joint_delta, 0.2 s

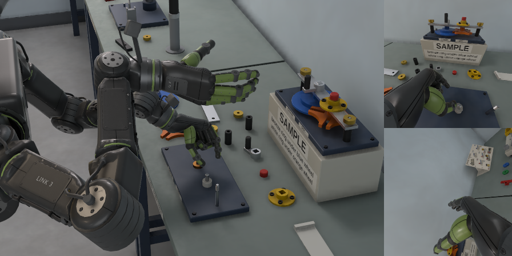R joints 102 61 -69 137 -147 93 -5, 489 -226 482, 90 44 4, 43 -87 -21, 96, tips 15 -12 123, 21 106 124, 4 106 125, -13 107 122, -28 104 102. L joints 30 19 -41 112 9 -76 86, 525 32 76, 25 -56 -79, -91 -41 0, 22, tips 15 -21 124, 15 -72 125, 6 -43 74, -10 -40 66, -22 -39 60. Torso joints 410. Base. Camera 143 -1241 1027, 22 81 -54, 96 -26 -1

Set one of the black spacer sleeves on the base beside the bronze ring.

R500501500500501500500500 L520581551476655597427501t500499500i500500500m500500500r500500500l500500500 B500500500
